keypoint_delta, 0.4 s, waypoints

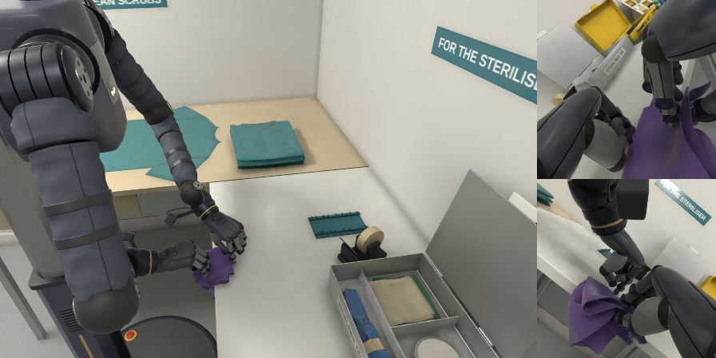R -186 727 670, 54 82 21, 76 -58 30, 1, tips 15 34 125, 22 51 126, 3 50 126, -13 47 122, -28 49 109. L -108 744 705, 26 94 -22, -72 34 61, 0, tips 21 -45 81, 17 -48 125, 6 -44 74, -10 -40 67, -22 -39 60. Base. Camera 1611, -1 56 83, 100 1 0

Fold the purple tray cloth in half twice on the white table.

R500500500503497502496503499t501513496i499492497m501496498r500500500l500500500 L500499500t500500500i500500500m500500501r500500500l500500500 B500500500
